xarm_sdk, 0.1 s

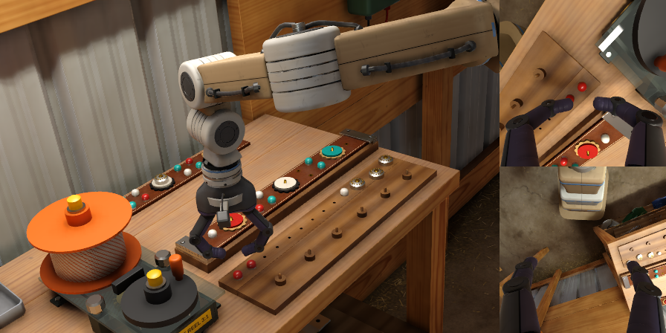R 283 16 304, 0 0 -100, 0 100 0, 126, tips 0 -74 146, 0 74 147. L 243 644 50, 0 1 -100, 34 94 0, 25, tips 0 21 130, 0 -20 130. Base. Camera -619 887 717, 83 -28 -49, -37 -92 -11
right.set_servo_cartesian([283.5, 16.2, 303.7, -179.9, -0.1, -180.0])
right.set_gripper_position(850)
right.move_thumb(0.0, -74.4, 146.1)
right.move_index(0.0, 73.6, 146.7)
left.set_servo_cartesian([242.6, 644.4, 49.8, 179.7, -0.2, 160.3])
left.set_gripper_position(167)
left.move_thumb(0.0, 21.4, 129.9)
left.move_index(0.0, -19.9, 130.2)
base.move(0.0, 0.0, 0.0)

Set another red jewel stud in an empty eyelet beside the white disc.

right.set_servo_cartesian([284.0, 16.2, 303.4, -179.9, -0.1, -180.0])
left.set_servo_cartesian([234.4, 643.5, 45.3, 180.0, -0.3, 160.2])
left.set_gripper_position(166)
left.move_thumb(0.0, 21.3, 129.7)
left.move_index(0.0, -19.7, 130.2)
